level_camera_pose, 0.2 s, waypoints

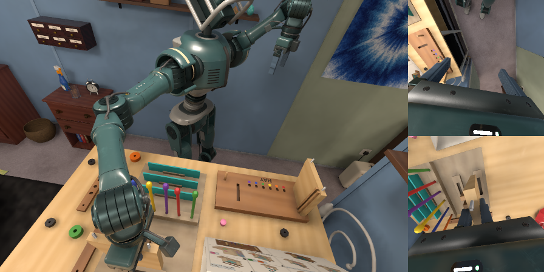R -104 498 130, 0 100 0, -14 0 -99, 18. L 336 303 764, 0 100 0, 61 0 79, 110. Base. Camera 719, 6 69 72, 100 -9 0
R474625283500600500486500401018 L584576441500600500561500579110 B500500500

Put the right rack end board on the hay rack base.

R474621285500600500486500401000
